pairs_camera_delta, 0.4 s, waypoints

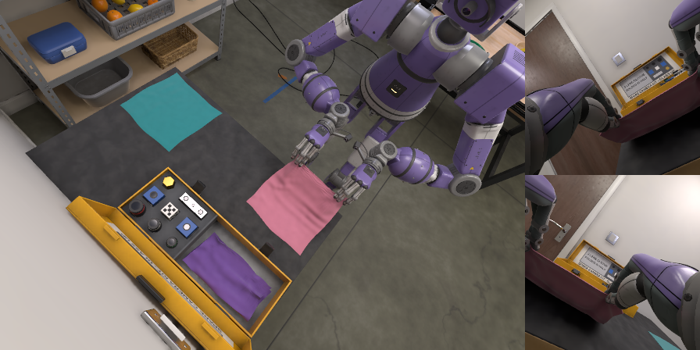R 124 -43 905, -62 74 26, -27 11 -96, 0, tips 15 42 124, 22 49 125, 7 49 127, -13 47 122. L 247 69 882, -63 73 26, 26 -11 96, 0, tips 16 -43 125, 23 -51 126, 8 -51 127, -13 -47 122. Base. Camera 1663, 21 -40 -89

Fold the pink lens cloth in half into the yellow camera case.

R: position x=-9 y=-6 z=-52 rotation rx=+7.5 ry=+7.1 rz=-3.2 thumb thumb_x=+5 thumb_y=+32 thumb_z=-17 index index_x=-4 index_y=-20 index_z=-11 middle middle_x=-2 middle_y=-12 middle_z=-7 ring ring_x=+0 ring_y=+0 ring_z=+0 | L: position x=-7 y=-6 z=-52 rotation rx=+8.6 ry=+6.4 rz=-0.8 grip=+1 thumb thumb_x=+3 thumb_y=-32 thumb_z=-17 index index_x=-4 index_y=+21 index_z=-10 middle middle_x=-4 middle_y=+13 middle_z=-7 ring ring_x=+0 ring_y=-1 ring_z=+0 | base forward=+0 left=+0 turn_left=+0.0
